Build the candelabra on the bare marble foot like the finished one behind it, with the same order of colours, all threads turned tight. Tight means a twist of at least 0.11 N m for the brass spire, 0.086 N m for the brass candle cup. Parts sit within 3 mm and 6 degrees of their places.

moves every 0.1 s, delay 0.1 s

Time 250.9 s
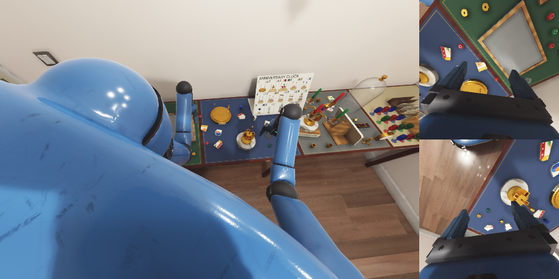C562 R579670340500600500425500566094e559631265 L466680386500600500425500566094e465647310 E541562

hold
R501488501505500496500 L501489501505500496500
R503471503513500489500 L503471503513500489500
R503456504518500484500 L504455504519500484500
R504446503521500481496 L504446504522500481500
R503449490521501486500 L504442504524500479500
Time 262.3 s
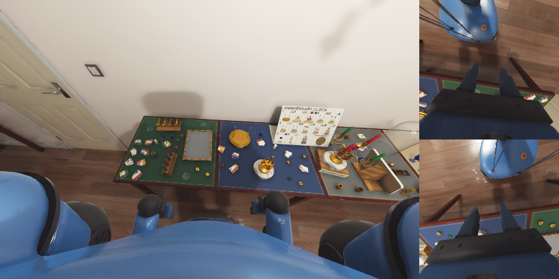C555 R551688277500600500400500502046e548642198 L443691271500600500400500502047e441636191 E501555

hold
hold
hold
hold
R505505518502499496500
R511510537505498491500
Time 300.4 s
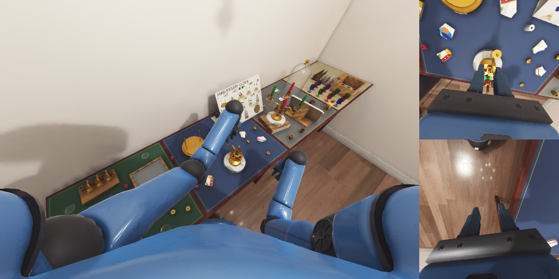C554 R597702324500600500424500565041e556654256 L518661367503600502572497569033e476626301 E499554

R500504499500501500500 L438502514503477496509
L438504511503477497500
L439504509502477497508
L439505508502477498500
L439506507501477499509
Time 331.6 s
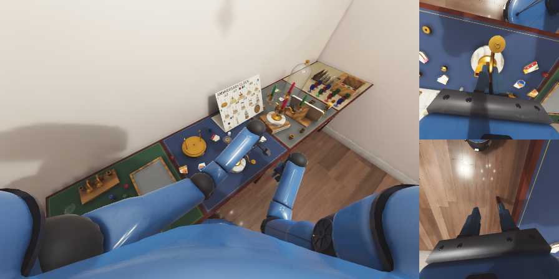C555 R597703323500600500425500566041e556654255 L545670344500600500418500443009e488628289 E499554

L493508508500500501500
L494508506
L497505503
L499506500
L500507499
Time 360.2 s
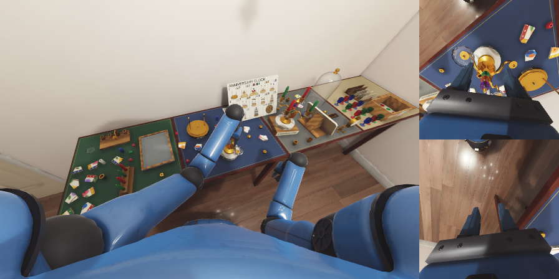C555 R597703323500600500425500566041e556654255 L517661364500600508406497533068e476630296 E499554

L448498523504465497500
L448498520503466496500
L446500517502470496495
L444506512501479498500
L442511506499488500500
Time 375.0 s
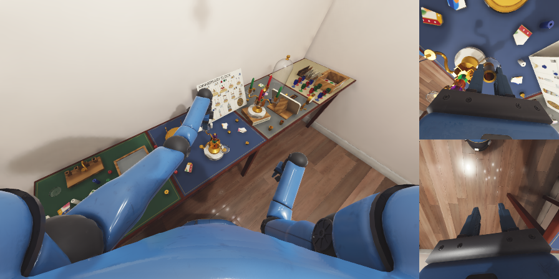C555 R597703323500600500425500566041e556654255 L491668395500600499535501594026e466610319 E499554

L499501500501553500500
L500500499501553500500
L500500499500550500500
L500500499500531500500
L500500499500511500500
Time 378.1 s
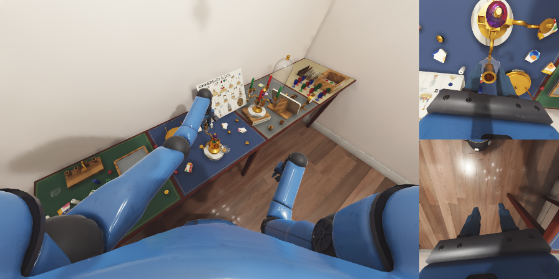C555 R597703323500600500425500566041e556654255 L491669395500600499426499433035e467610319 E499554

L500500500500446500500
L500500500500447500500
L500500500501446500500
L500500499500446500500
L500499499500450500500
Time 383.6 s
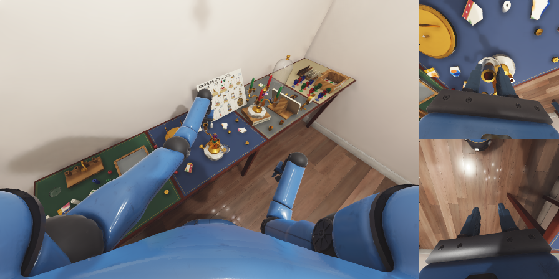C555 R597703323500600500425500566041e556654255 L491669394500600500599500489035e466611318 E499554

hold
L500499500500487500500
L500499500500465500500
L500499500500451500500
L500499500500447500500
L500500500500446500500
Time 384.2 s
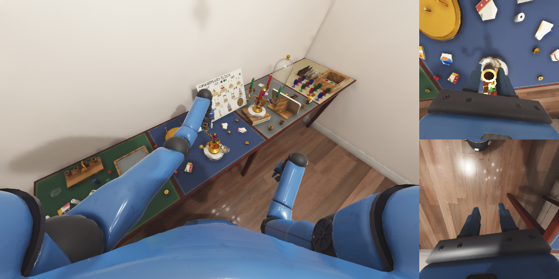C555 R597703323500600500425500566041e556654255 L491669394500600500590500543035e466611319 E499554

L500500500500446500500
L500500500500446500500
L500499500500446500500
L500499500500447500500
L500500499500447500500
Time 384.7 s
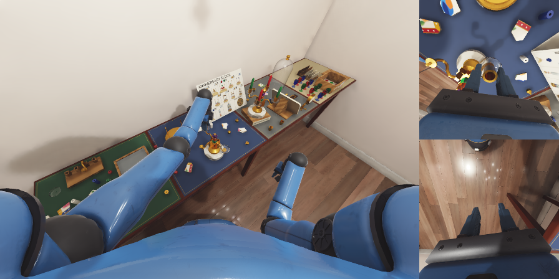C555 R597703323500600500425500566041e556654255 L491669395500600500508500600035e466611319 E499554

L500500499500446501500
L500500500500446500500
L500500500500446500500
L499500500499446500500
L500499500500446500500
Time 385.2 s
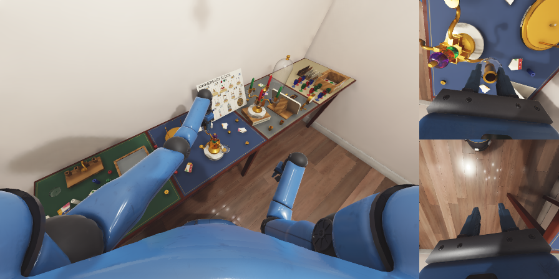C555 R597703323500600500425500566041e556654255 L491669394500600500418500557035e466610319 E499554

L500499500500447500500
L500500499500447500500
L500499500500446500500
L500499500500446500500
L500500500500446500500
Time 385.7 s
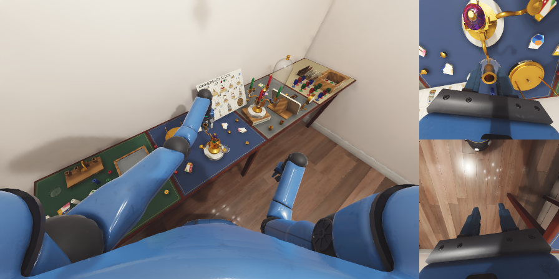C555 R597703323500600500425500566041e556654255 L491669394500600500409500459035e466610319 E499554

L500500500500446500500
L500500500500447500500
L500499500500446500500
L500499500500446501500
L499500500500446501500
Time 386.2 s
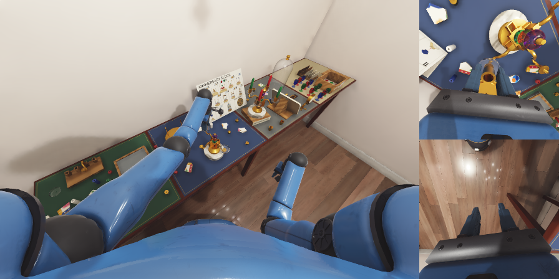C555 R597703323500600500425500566041e556654255 L491669395500600499489500401035e466610319 E499554

L500500499500447500500
L500500499500459500500
L500499500501481500500
L500499500501495500500
hold
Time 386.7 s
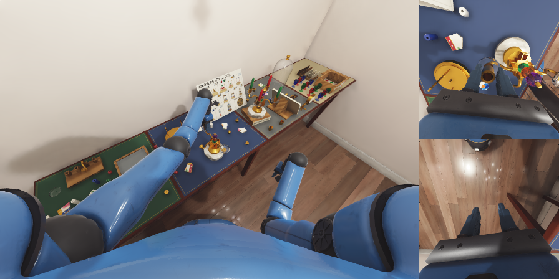C555 R597703323500600500425500566041e556654255 L491669395500600500555500416035e466611318 E499554

L500500500500500500487
hold
hold
hold
hold
hold
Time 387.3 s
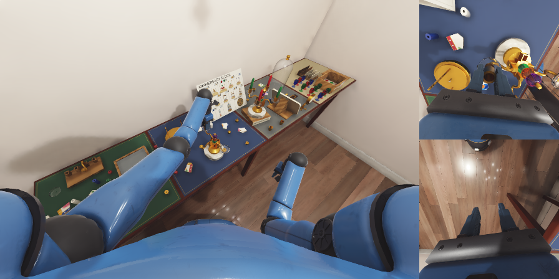C555 R597703323500600500425500566041e556654255 L491669395500600500555500417026e466611319 E499554

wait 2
L500500499500524500500
L500500499500547500500
L500500499499553500500
L500500499499553500500
L500500499500554500500
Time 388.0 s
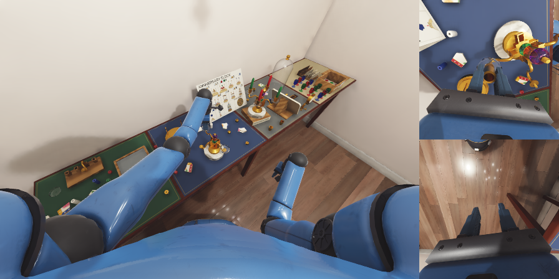C555 R597703323500600500425500566041e556654255 L491669395500600500482500402026e466610319 E499554

L500500499500554500500
L500500499500554500500
L500500499500554500500
L500500499500554500500
L500501500500553501500
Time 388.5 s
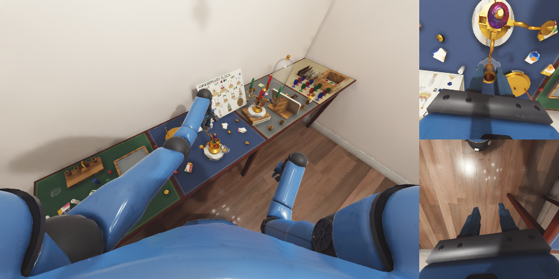C555 R597703323500600500425500566041e556654255 L491669394501600500406500466026e466611319 E499554

L500501500500553501500
L500500499500554500500
L500500499500554500500
L500500499500554500500
L500500499500554500500
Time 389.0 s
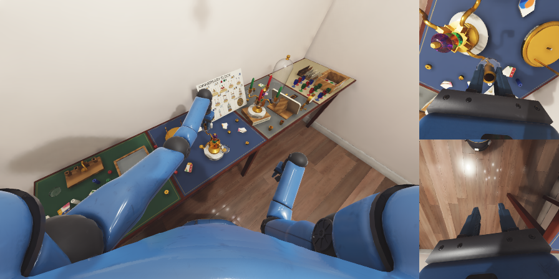C555 R597703323500600500425500566041e556654255 L491669395500600500423500564026e466611319 E499554

L500500499500553500500
L500501500500554501500
L500501500500554501500
L500500500500553500500
L500500499500554500500
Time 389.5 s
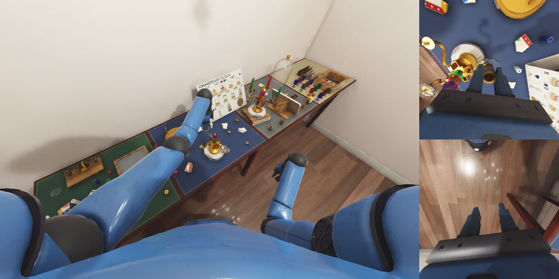C555 R597703323500600500425500566041e556654255 L491669395500600499515501599026e466610319 E499554

L500500499500554500500
L501500499500553500500
L501500499500553500500
L500500499500554500500
L500501499500554500500
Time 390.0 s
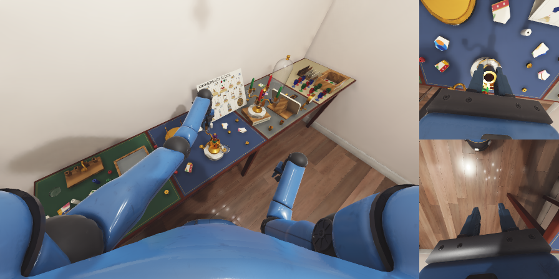C555 R597703323500600500425500566041e556654255 L491669395500600500593500537026e466611318 E499554

L500501499499550500500
L500501499499531500500
hold
hold
L500500499500500500500
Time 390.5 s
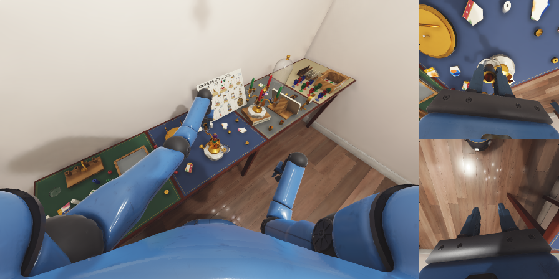C555 R597703323500600500425500566041e556654255 L491669395500600500599500490026e466610319 E499554

hold
hold
L500500500500500500510
L500500500500500500509
hold
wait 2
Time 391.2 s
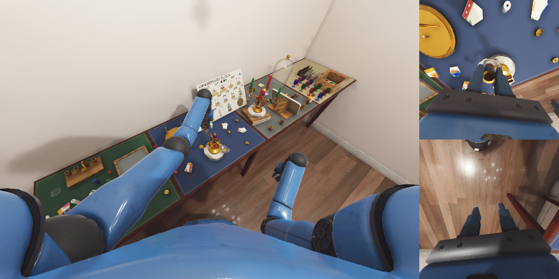C555 R597703323500600500425500566041e556654255 L491669394500600499599500489036e466611319 E499554

hold
L500499500500496500500
L500500500500477500500
L500500500500456500500
L500499499500448501500
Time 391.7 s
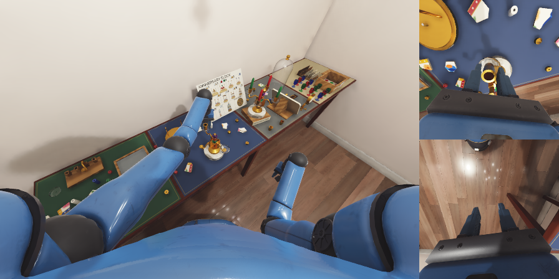C555 R597703323500600500425500566041e556654255 L491669395500600500597500524035e466611319 E499554

L500499499500447501500
L500500500500446500500
L500500500500446500500
L500500500500446500500
L500499500500446500500
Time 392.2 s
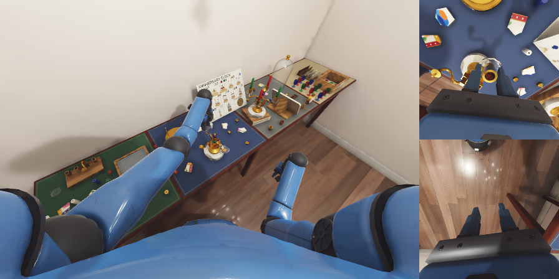C555 R597703323500600500425500566041e556654255 L491669394500600500528500596035e466611319 E499554

L500499500500447500500
L500500500500447500500
L500500499500446501500
L500500499500446501500
L500500500500447500500
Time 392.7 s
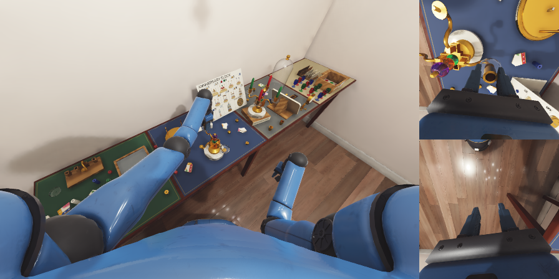C555 R597703323500600500425500566041e556654255 L491669394500600500432500573035e466611319 E499554

L500500500500446500500
L500499500500446500500
L500499500500447500500
L499499500500446500500
L500500500500446500500
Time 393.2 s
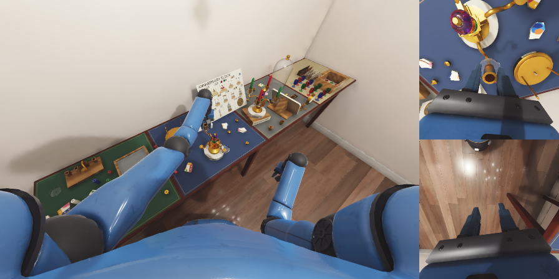C555 R597703323500600500425500566041e556654255 L491669394500600499402500479035e466610319 E499554

L500500500500446500500
L500499500500446500500
L500499500500447500500
L500500499500447500500
L500500499500446501500
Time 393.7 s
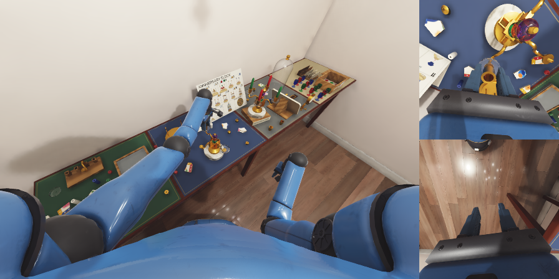C555 R597703323500600500425500566041e556654255 L491669394500600499469500405035e466610319 E499554

L500500500500446501500
L500499500501447500500
L500499500501450500500
L500500500500469500500
hold
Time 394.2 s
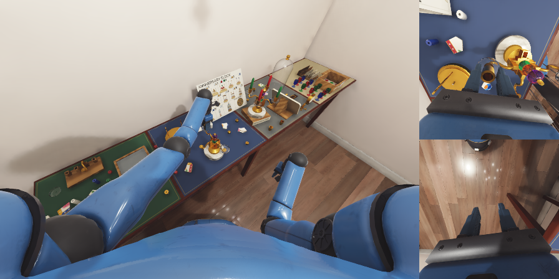C555 R597703323500600500425500566041e556654255 L491669395500600500554500416035e466611319 E499554

L500500500500499500500
L500500500500500500487
hold
hold
hold
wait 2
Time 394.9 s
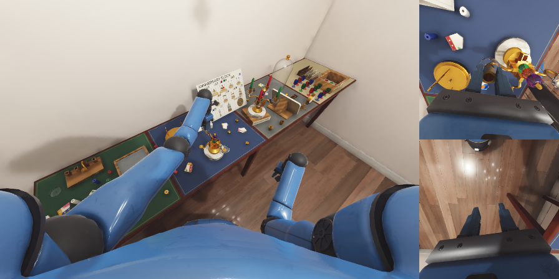C555 R597703323500600500425500566041e556654255 L491669395500600500555500416027e466610319 E499554

hold
hold
L500500499500523500500
L500500499500545500500
L500500499500552500500
L500500499500553500500
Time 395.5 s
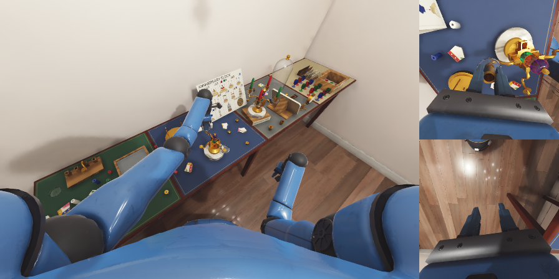C555 R597703323500600500425500566041e556654255 L491669395500600500503500400026e466611319 E499554

L500500499500553500500
L500500499500553500500
L499500499500553500500
L499500500500553501500
L500500500500553501500
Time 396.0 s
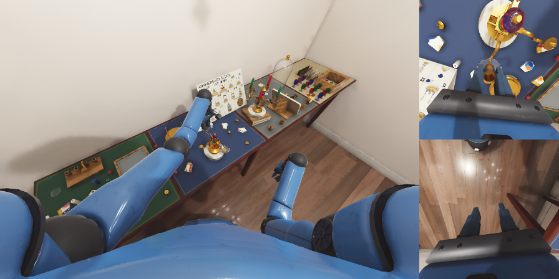C555 R597703323500600500425500566041e556654255 L491669395500600500416500445026e466611318 E499554

L500500500500553500500
L500500499500553500500
L500500499500553500500
L500500500500553500500
L500500500500553501500
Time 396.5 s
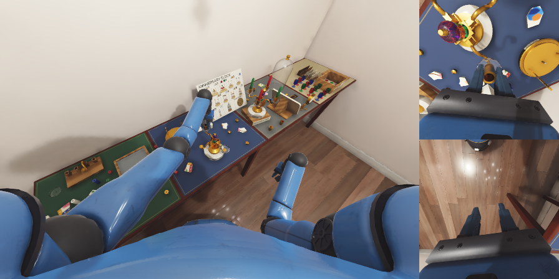C555 R597703323500600500425500566041e556654255 L491669395501600500410501543027e466611319 E499554

L500500500500553501500
L500499499500553500500
L500499499500553500500
L500500500500553500500
L500500499500554499500
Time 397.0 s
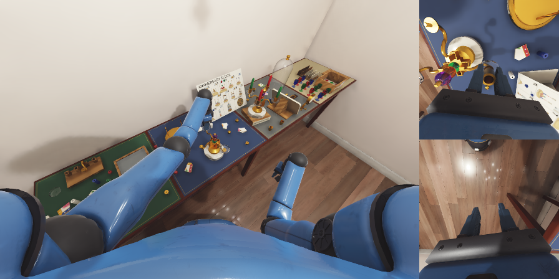C555 R597703323500600500425500566041e556654255 L491669395500600500488500599027e467610319 E499554

L501500499500554499500
L501500499500554500500
L501500498500554500500
L500500497500553500500
L500500498500553500500
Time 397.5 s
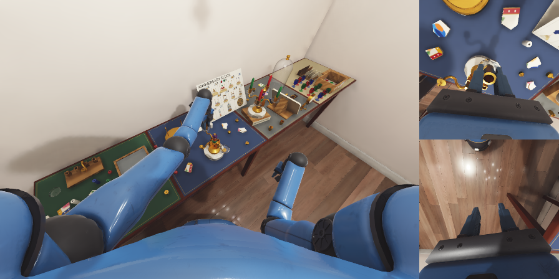C555 R597703323500600500425500566041e556654255 L491669395500600500579500562027e466611318 E499554

L500501498499554500500
L500500499500551500500
L499500499500531500500
L499500500500511500500
hold
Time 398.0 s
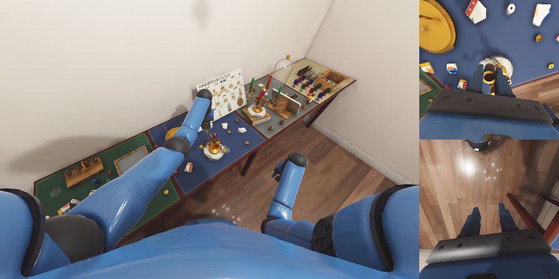C555 R597703323500600500425500566041e556654255 L491669395501600500600499498027e466611319 E499554

L499499499
hold
L500499499500500501500
L500499499500500501510
L500499499500500500509
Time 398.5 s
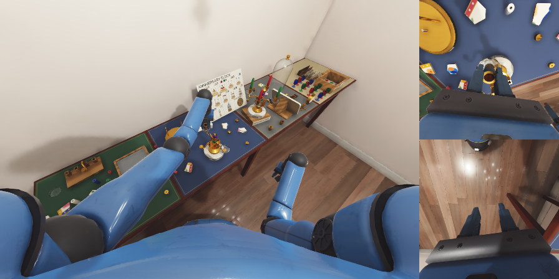C555 R597703323500600500425500566041e556654255 L491669394500600500600500498026e466611318 E499554

hold
hold
L500500500
hold
hold
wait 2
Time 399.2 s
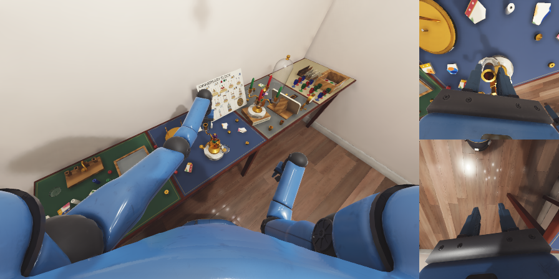C555 R597703323500600500425500566041e556654255 L491669394500600500600500498035e466611318 E499554

hold
L500485501
L498471501500500501508
L487467495502499499500
L474470488504497497526
L461483481505495497500
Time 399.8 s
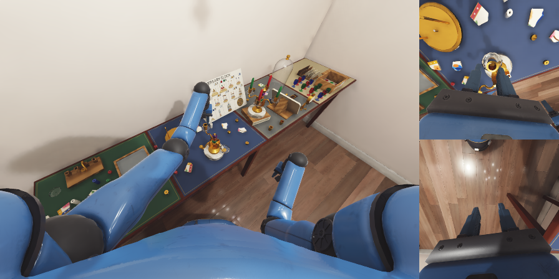C555 R597703323500600500425500566041e556654255 L485656392502600503600498500044e462616316 E499554

L452496477507493497530
L447504474509491498500
L446507473510490499500
L447508471510490500500
L448507470509490501500
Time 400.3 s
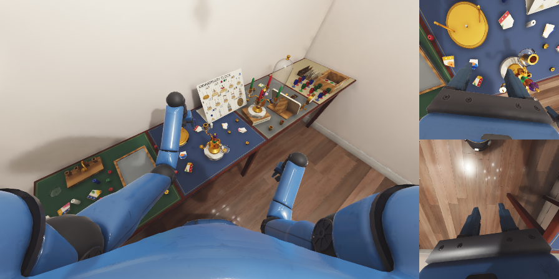C555 R597703323500600500425500566041e556654255 L458657379504598521599493515074e448638297 E499554

L455505473507490501500
L464504478505492501500
L479503487502495501500
L493502496
hold
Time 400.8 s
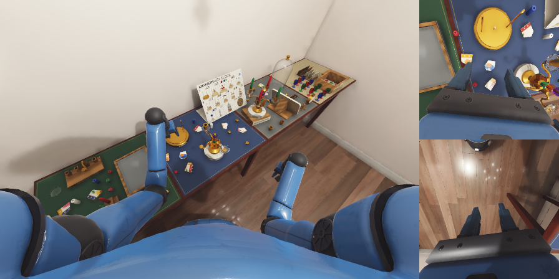C554 R597703323500600500425500566041e556654255 L442658370500596530596492526074e442645285 E499554

hold
hold
hold
B499502500
B498509500
